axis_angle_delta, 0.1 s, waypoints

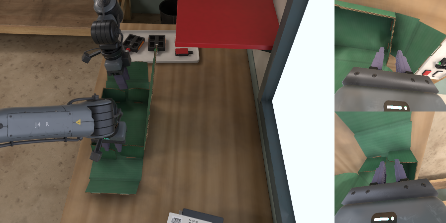R 311 -177 78, -3 18 -98, -99 -11 1, 27. L 285 68 107, 17 2 -98, -11 99 0, 35. Base. Camera 568 -713 937, -11 63 -77, 99 17 0

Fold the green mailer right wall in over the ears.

right position: -0.1 0.2 -0.7; rotation: 0.45 -0.60 -0.67 0.4; gripper: 2.6
left position: 0.0 0.1 0.0; gripper: 3.4
base: 0.0 0.0 0.0
